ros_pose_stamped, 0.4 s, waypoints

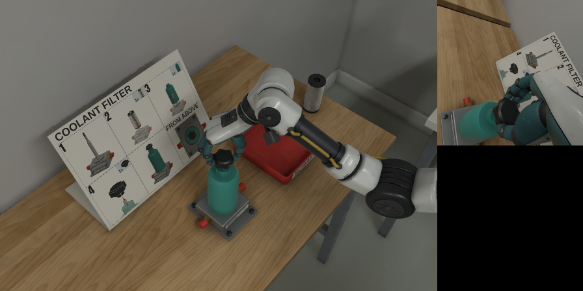R 655 -273 1084, 0 -1 -100, 94 34 -1, 37, tips 15 20 124, 24 72 125, 6 73 125, -10 41 57, -22 41 52. Base. Camera 494 368 1945, 16 -61 -78, -96 -26 0
pose: {position: {x: 0.6547, y: -0.2730, z: 1.0841}, orientation: {x: 0.574, y: 0.819, z: -0.006, w: 0.002}}
gripper: {position: 0.0373}
thumb: {thumb_x: 0.0146, thumb_y: 0.0202, thumb_z: 0.1244}
index: {index_x: 0.0245, index_y: 0.0721, index_z: 0.1254}
middle: {middle_x: 0.0058, middle_y: 0.0728, middle_z: 0.1255}
ring: {ring_x: -0.0097, ring_y: 0.0410, ring_z: 0.0569}
little: {little_x: -0.0218, little_y: 0.0410, little_z: 0.0516}
base: {forward: 0.0000, left: 0.0000, turn_left: 0.000}

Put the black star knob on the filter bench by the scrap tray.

pose: {position: {x: 0.6550, y: -0.2734, z: 1.0846}, orientation: {x: 0.391, y: 0.920, z: 0.001, w: 0.002}}
gripper: {position: 0.0222}
thumb: {thumb_x: 0.0171, thumb_y: 0.0494, thumb_z: 0.1159}
index: {index_x: 0.0222, index_y: 0.0569, index_z: 0.1215}
middle: {middle_x: 0.0056, middle_y: 0.0582, middle_z: 0.1210}
ring: {ring_x: -0.0098, ring_y: 0.0411, ring_z: 0.0571}
little: {little_x: -0.0215, little_y: 0.0412, little_z: 0.0511}
base: {forward: -0.0002, left: 0.0000, turn_left: 0.000}
